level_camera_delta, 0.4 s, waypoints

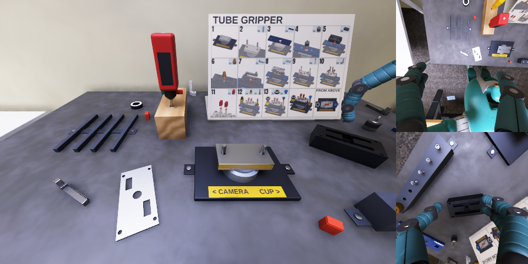R 320 125 191, -1 100 -1, -73 0 68, 74, tips 0 -46 146, 12 44 147, -12 46 147. L -240 -224 173, 0 100 0, 100 0 0, 126, tips 0 75 145, 12 -74 147, -12 -74 147. Base. Head 0 38. Camera 234, 0 61 79, 100 0 0

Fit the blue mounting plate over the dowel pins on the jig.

R596504506500584498500t500500500i500500500m500500500 L500500500 B500500500
